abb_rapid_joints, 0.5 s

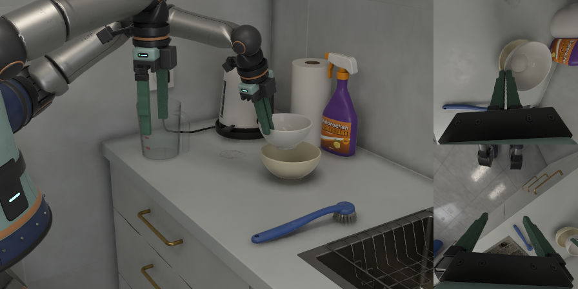R joints 133 -8 -104 57 -44 98 -117, 405 71 1072, 0 0 -100, 0 100 0, 80. L joints -49 139 40 72 107 -76 -11, 555 417 947, 19 27 -95, 46 82 32, 3. Torso joints 227. Camera 769 -901 1425, -23 90 -36, 97 24 -1
T_ROB_R: MoveAbsJ [132.9,-7.8,-104.1,57.5,-44.0,97.8,-116.9], vmax, fine, tool0;
T_ROB_R: g_MoveTo 80.0;
T_ROB_L: MoveAbsJ [-49.1,139.2,39.5,72.3,106.5,-75.8,-10.8], vmax, fine, tool0;
T_ROB_L: g_MoveTo 3.4;
Set_torso [226.9];

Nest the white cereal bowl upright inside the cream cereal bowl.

T_ROB_R: MoveAbsJ [132.9,-7.7,-104.1,57.5,-44.0,97.8,-116.9], vmax, fine, tool0;
T_ROB_L: MoveAbsJ [-51.5,140.2,39.8,68.2,106.7,-74.7,-13.0], vmax, fine, tool0;
T_ROB_L: g_MoveTo 0.4;
